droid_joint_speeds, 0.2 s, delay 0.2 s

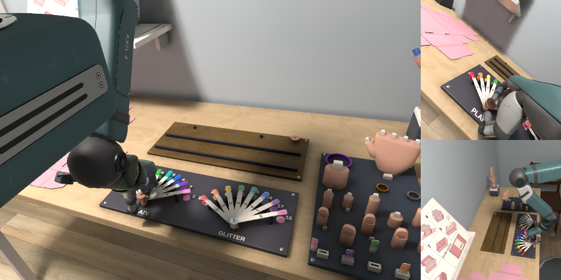R joints -11 87 134 -78 10, 304 69 828, -1 10 -99, 100 6 0, 15, tips 17 26 107, 17 68 108, 6 43 73. Torso joints 863. Base. Camera -45 -256 1273, 76 33 -56, 34 -93 -9

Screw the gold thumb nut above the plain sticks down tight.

[-0.15, -0.04, -0.01, 0.05, -0.99, 0.84, 0.000, 0.000, 0.000, 0.000, 0.000, 0.000, 0.000, 0.000, 0.000, 0.000, 0.000, 0.000, 0.00]
